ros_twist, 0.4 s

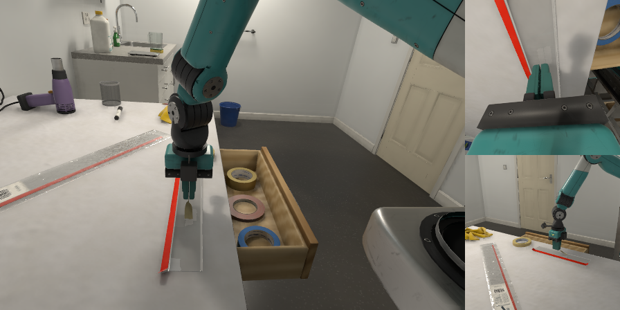R 494 -478 189, 0 -6 -100, -100 1 0, 2. Camera 485 17 526, -14 -89 -44, -99 12 9

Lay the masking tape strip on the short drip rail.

twist: {linear: {x: -0.001, y: -0.014, z: -0.046}, angular: {x: 0.01, y: 0.00, z: 0.00}}
gripper: {position: 0.017}
